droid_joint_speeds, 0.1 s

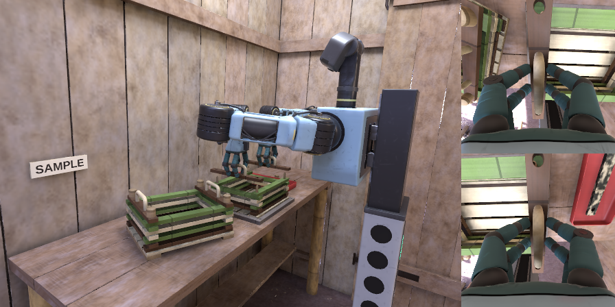R joints 92 44 -86 120 -86 94 -12, 389 -120 158, 0 -1 -100, -3 -100 1, 20, tips 19 -18 130, 19 18 131, -19 18 131, -19 -19 130. L joints 97 45 -91 120 -84 91 -15, 394 127 162, 0 0 -100, 2 -100 0, 20, tips 19 19 130, 19 -17 130, -19 -17 131, -19 19 131. Torso joints 639. Base. Camera -173 1026 437, 54 -82 -19, -83 -56 4

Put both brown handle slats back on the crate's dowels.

[0.00, 0.00, 0.00, 0.00, 0.00, 0.00, 0.00, 0.95, 0.000, 0.000, 0.000, 0.000, 0.000, 0.000, 0.000, 0.000, 0.000, 0.000, 0.000, 0.000, -0.01, -0.01, 0.00, 0.00, -0.01, -0.01, 0.00, 0.95, 0.000, 0.000, 0.000, 0.000, 0.000, 0.000, 0.000, 0.000, 0.000, 0.000, 0.000, 0.000, 0.000, 0.000, 0.000, 0.00]
